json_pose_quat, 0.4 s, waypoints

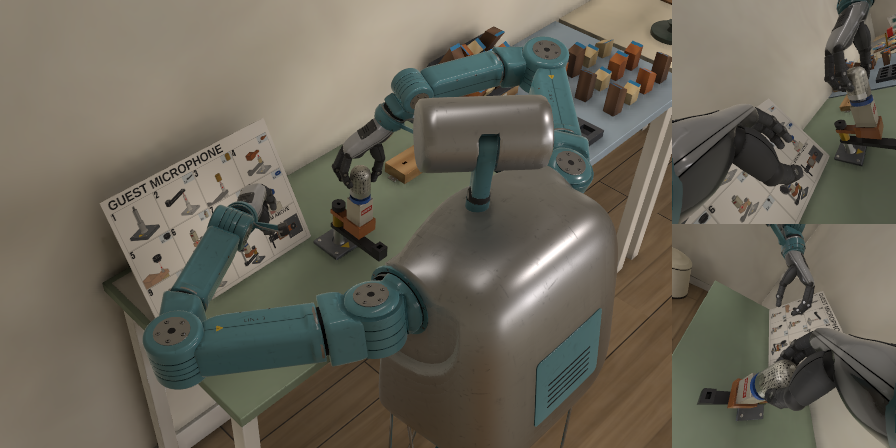R 456 -110 237, 2 -1 -100, 50 87 0, 37, tips 15 21 124, 24 72 125, 6 73 125. L 507 98 222, 9 -45 -89, -75 56 -36, 37, tips 15 -20 125, 24 -73 125, 6 -73 125. Base. Camera -507 873 1379, 53 -50 -68, -69 -72 0
{"right": {"position": [0.456, -0.110, 0.237], "rotation": [0.009, 0.259, 0.966, -0.002], "gripper": 0.037, "thumb": [0.015, 0.021, 0.124], "index": [0.024, 0.072, 0.125], "middle": [0.006, 0.073, 0.125]}, "left": {"position": [0.507, 0.098, 0.222], "rotation": [0.054, 0.412, -0.880, 0.228], "gripper": 0.037, "thumb": [0.015, -0.020, 0.125], "index": [0.024, -0.073, 0.125], "middle": [0.006, -0.073, 0.125]}, "base": [0.000, 0.000, 0.000]}

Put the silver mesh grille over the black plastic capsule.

{"right": {"position": [0.456, -0.110, 0.233], "gripper": 0.021, "thumb": [0.016, 0.033, 0.122], "index": [0.023, 0.066, 0.124], "middle": [0.007, 0.067, 0.124]}, "left": {"index": [0.023, -0.072, 0.125]}}
